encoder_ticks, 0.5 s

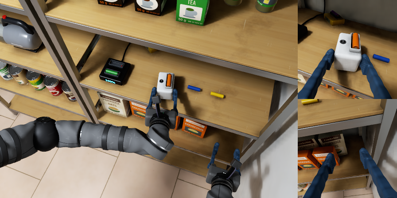R joints 46 55 -80 91 -3 -28 -87, 668 -301 778, 84 20 -50, 23 -97 0, 57. L joints 53 -6 -74 65 18 -111 -53, 701 -14 885, 83 41 -39, 44 -90 0, 59. Camera 280 -268 1722, 39 30 -87, 55 -83 -4
2575,2670,1133,3085,2013,1730,1060,57,2650,1985,1207,2785,2249,784,1442,59

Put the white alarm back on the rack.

2575,2670,1133,3085,2013,1729,1061,57,2663,1987,1221,2795,2269,784,1415,46
